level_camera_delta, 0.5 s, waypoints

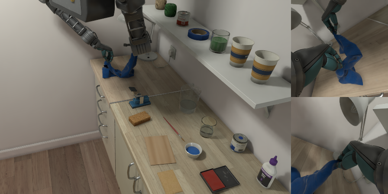R -24 789 1674, 0 94 34, -1 -34 94, 0, tips 15 39 125, 20 51 126, 3 49 126, -12 47 122. L -213 837 1609, 8 100 3, -85 8 -52, 0, tips 17 -47 123, 21 -64 124, 4 -52 126, -13 -53 121. Base. Camera 958, 3 57 82, 100 -6 0

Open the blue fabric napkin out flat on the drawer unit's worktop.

R536538464494505500500t501515495i500491497m501496498r500501500 L517477495500491500500t498499500i500500500m500503499r500500500
